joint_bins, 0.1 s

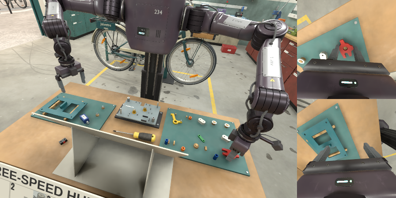R joints 113 82 -128 122 -76 -5 59, 350 -352 96, -1 0 -100, -94 34 1, 110. L joints 93 62 -123 75 -61 9 -14, 487 470 23, 0 0 -100, 87 -49 0, 45. Torso joints 809. Base. Camera 905 165 548, -78 -14 -61, -24 97 8

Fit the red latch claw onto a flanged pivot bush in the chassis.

128 128 128 128 128 128 128 255 131 129 129 130 125 127 128 80 128 128 128 128
